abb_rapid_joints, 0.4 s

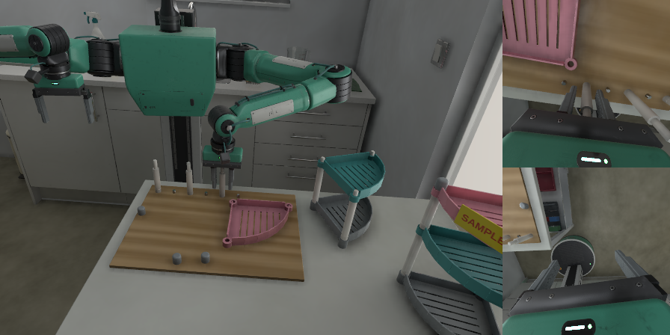R joints 111 59 -92 127 -71 97 -112, 433 -251 235, 0 0 -100, 0 -100 0, 110. L joints 95 45 -104 118 88 -79 64, 500 181 53, 0 0 -100, -13 -99 0, 37. Torso joints 603. Base. Camera 1355 165 631, -85 10 -52, 9 99 5
T_ROB_R: MoveAbsJ [111.4,59.5,-91.6,126.6,-71.2,96.9,-111.8], vmax, fine, tool0;
T_ROB_R: g_MoveTo 110.0;
T_ROB_L: MoveAbsJ [94.6,45.4,-103.7,117.6,87.7,-79.0,64.4], vmax, fine, tool0;
T_ROB_L: g_MoveTo 37.2;
Set_torso [603.3];
Set_base [0.0,0.0,0.0];

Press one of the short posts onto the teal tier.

T_ROB_L: MoveAbsJ [94.6,45.3,-103.7,117.4,87.7,-79.0,64.3], vmax, fine, tool0;
T_ROB_L: g_MoveTo 0.2;
Set_base [0.1,0.0,0.0];
